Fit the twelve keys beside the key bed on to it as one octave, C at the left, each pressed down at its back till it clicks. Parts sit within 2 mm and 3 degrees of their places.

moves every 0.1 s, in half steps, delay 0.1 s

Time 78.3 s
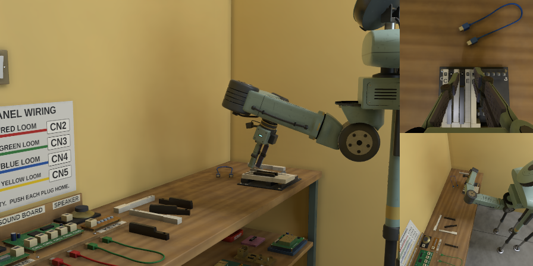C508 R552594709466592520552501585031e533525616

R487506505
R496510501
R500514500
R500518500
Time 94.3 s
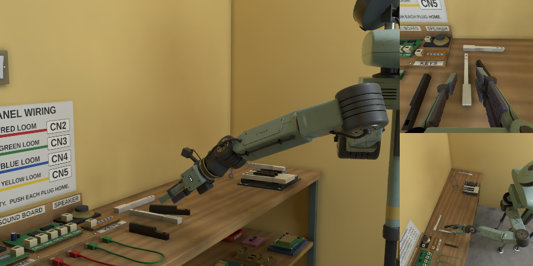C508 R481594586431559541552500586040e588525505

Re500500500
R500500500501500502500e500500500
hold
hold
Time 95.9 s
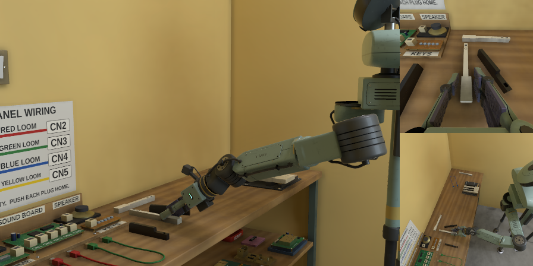C508 R481606586431559542552500586032e586540502

hold
hold
hold
hold
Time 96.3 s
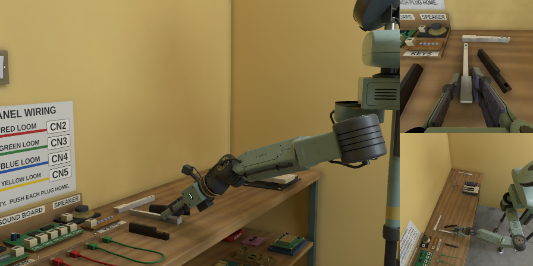C508 R481606586431559542552500586022e586540502

hold
hold
hold
R500492500
R500478500
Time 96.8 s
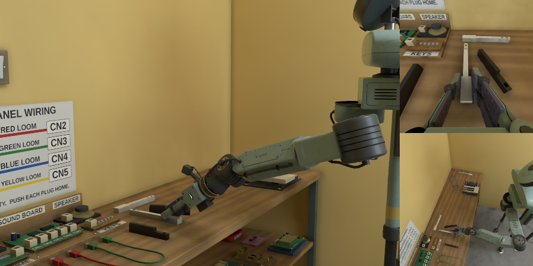C508 R481606586431559542552500586021e586540502

R500452500e504438511
R502430506e505410521
R505424521e505424520
R510434541e498470511
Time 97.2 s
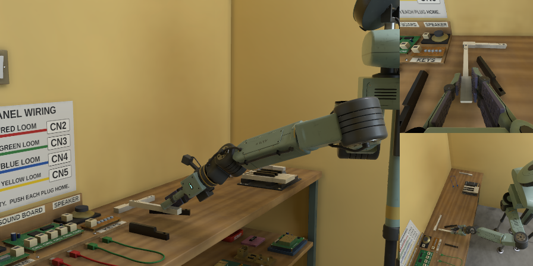C508 R481594587430559541551500586021e587525505

R514458571e473522503
R521484598e445548506
R526496614500500500500e423552516
R532500622e407546532
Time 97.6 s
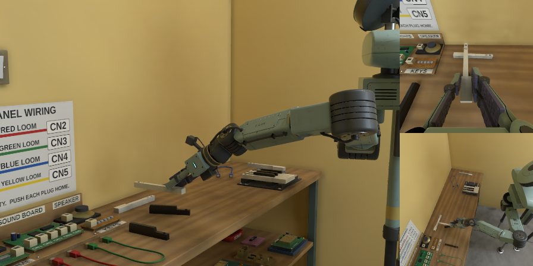C508 R485587604431559542552500586021e577532507

R536500623e403534544
R542500623e400524560
R549500618e401516574
R556500618e401514583
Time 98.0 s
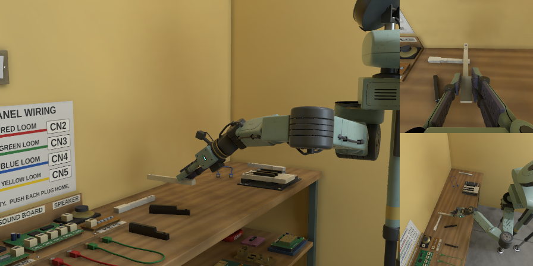C508 R493587630431559542552500586021e556537520

R562500614e407506593
R567500608e416490605
R574500604e425478619
R578500598500502500500e436484628
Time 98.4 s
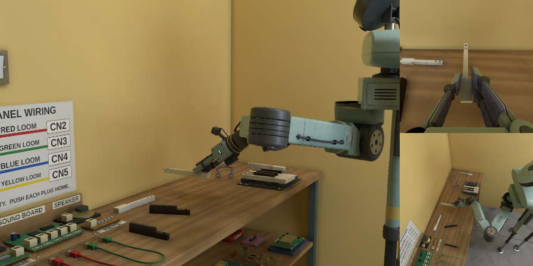C508 R507587654431559542552500586021e537536543

R588500595e444490633
R592500589e455494640
R599500584
R600500576
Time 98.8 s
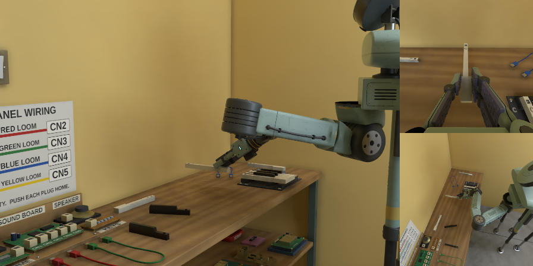C508 R526587674431559542552500585021e527535572

R607500571
R611500565e507494654
R615502558e525478652
R615502551e544456646
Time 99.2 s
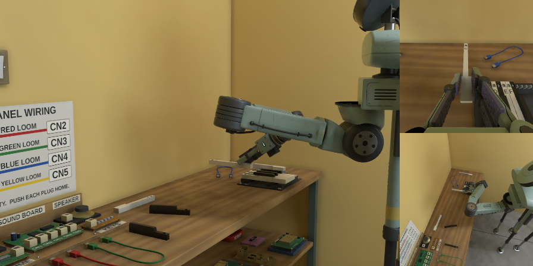C508 R549587688431559542552500585021e528533605

R619502546e558466643
R620504541e565474632
R614512535e573480621
R597518530e568492599
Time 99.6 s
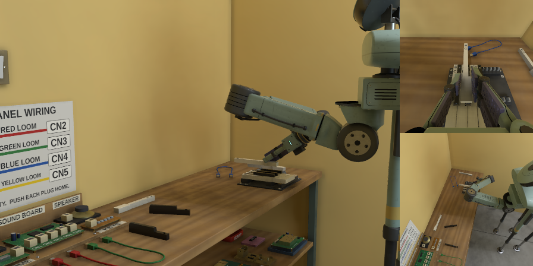C508 R574588698431559542552500585021e542527634

R566524520499502498500e552494565
R540524512e541482539
R517516507
R505508502
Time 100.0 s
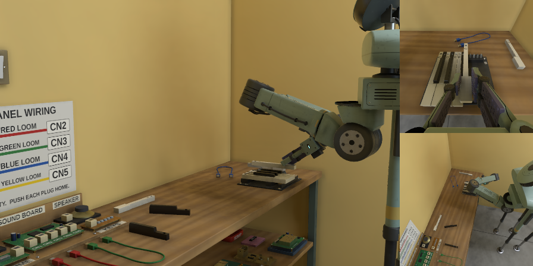C508 R587592702431559542553500585021e551524645

R500504500
hold
hold
hold
hold
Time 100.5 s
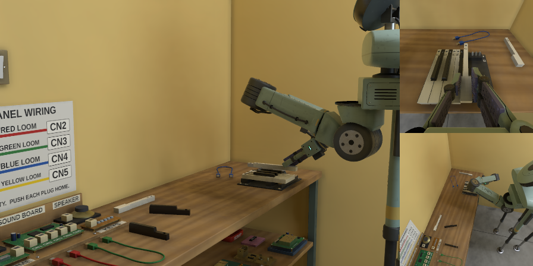C508 R587593702432559543553500585021e550525645

R500504500
R498508501
R498512501
R500514500
R502514499
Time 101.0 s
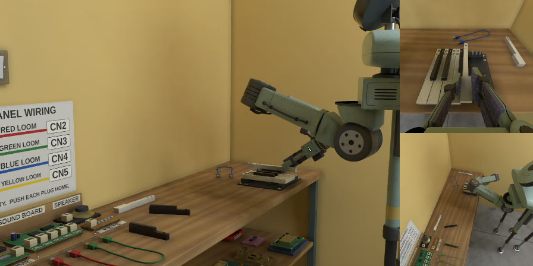C508 R587595702432559543553500585021e550526645

R499514498
R499512498
R500510500
R502508499500500500500
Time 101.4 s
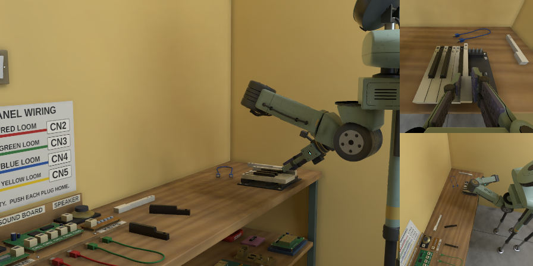C508 R587598702431559543553500585021e551528646

R502506499
hold
R502502499499500498500
hold
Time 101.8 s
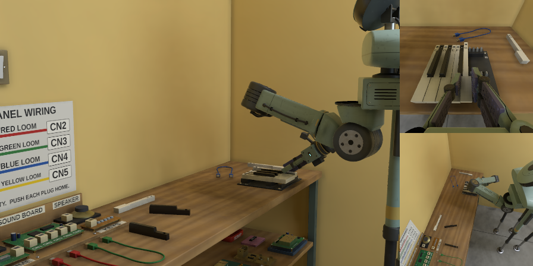C508 R587599702431558543553500585021e551528647

hold
R500500500499500498514
R500500500499500498509
R500500500
hold
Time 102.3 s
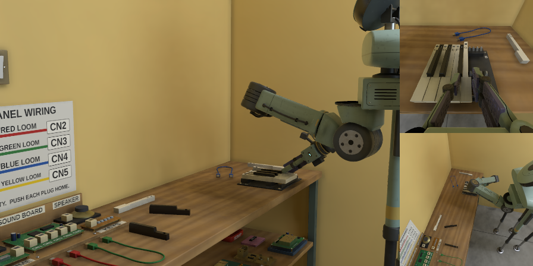C508 R587599702431559543553500585033e551528646

R500498500
R500490500
R500480500
R496466501
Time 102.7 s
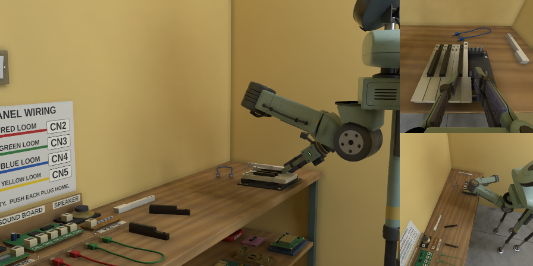C508 R587598702431559542553500585031e551527646

R489458506
R467470514
R442488522
R420500532
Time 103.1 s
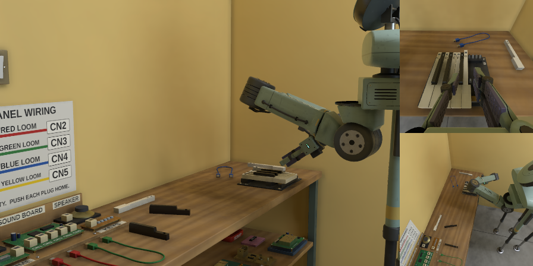C508 R582591704431559542553500585031e547523639

R409508536e469494452
R407512536
R417514531
R446512521
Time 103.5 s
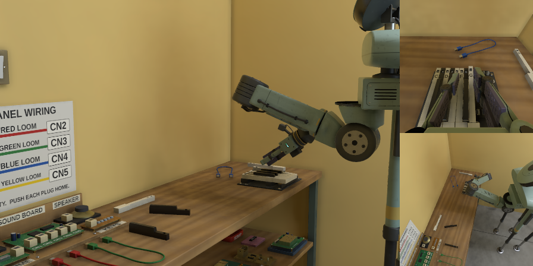C508 R563593711431559542552500585031e541523630

R470508512
R489506506
R498510501
R499514498
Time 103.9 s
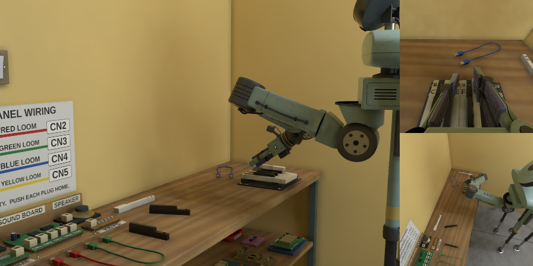C508 R557594714431559543553500585031e539525629

R500516500
R500518500
R500520500
R499518498
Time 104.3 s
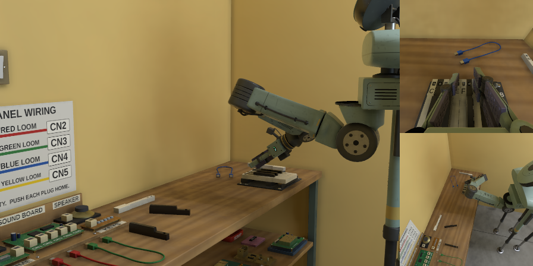C508 R557597714431558543553499585031e539526630

R501518497
hold
hold
R499508498
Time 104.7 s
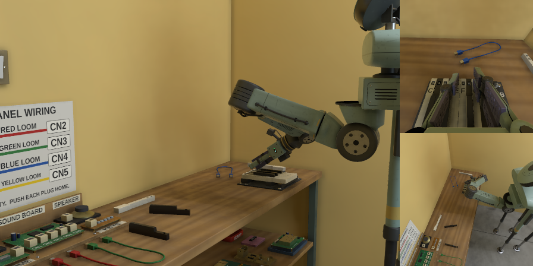C508 R557597714431558544552498585030e539526630

R499496498493500498510
R499472496496502499500
R496450495497504499500e486496471
R486456484497512497500e470502445
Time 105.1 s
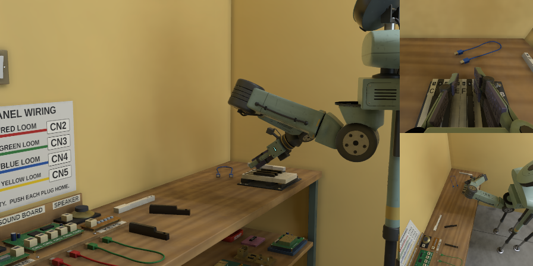C508 R557593713432559543553500585039e538525626

R473478471494522494500e456516414
R459492455492534490500e446524368
R448498442490544489500
R441500432488552489500
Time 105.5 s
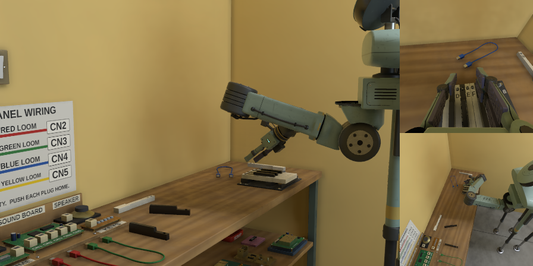C508 R551588706445565552568500573041e528528601

R440500430485556488500
R442500431483556489500
R444500435484552491500
R444500437485550493500
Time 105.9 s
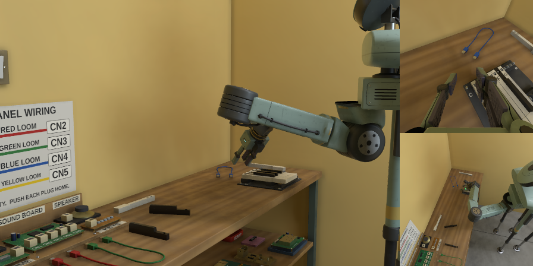C508 R538588691473575560591501540041e530526566

R447500438485550494500e525500419
R447500438484550497500e516516442
R443500433481554500500
R440502423479562501500
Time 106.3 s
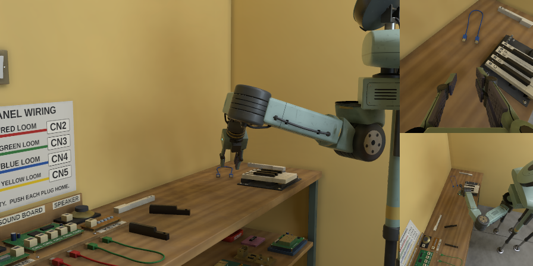C508 R527588677497582557600501504041e534530552

R440504417477566501500
R432504407474574505500
R431504403474576511500
R431506397475578515500
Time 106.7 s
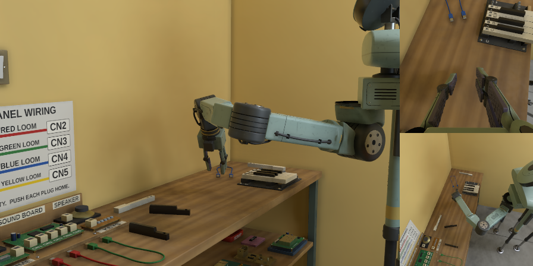C508 R513588659519590539589501455041e533538551

R432506394478576516500
R429506391479576520500
R426506390481578524500
R427506386484578527500
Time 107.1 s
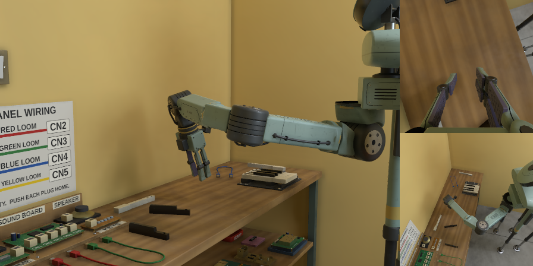C508 R498589636521597514551501414041e533538550

R428508389489574525500
R427512387492572526500
R438516407495560523500
R455518431497544516500
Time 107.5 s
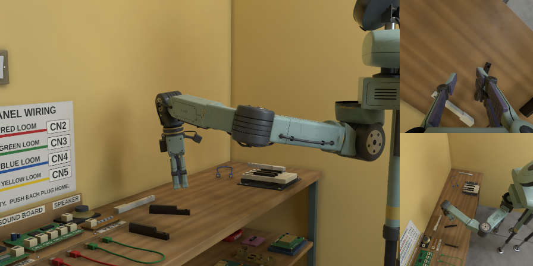C508 R483591613507600501501501400041e537539542

R471516459498528511500
R487512481498514507500
R496506495
hold
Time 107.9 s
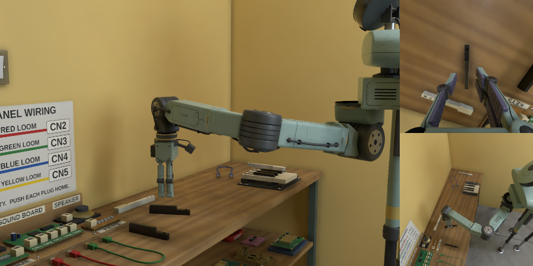C508 R478594605500600500482500402041e539540539

hold
hold
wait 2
R500506500
R500514500500500500481
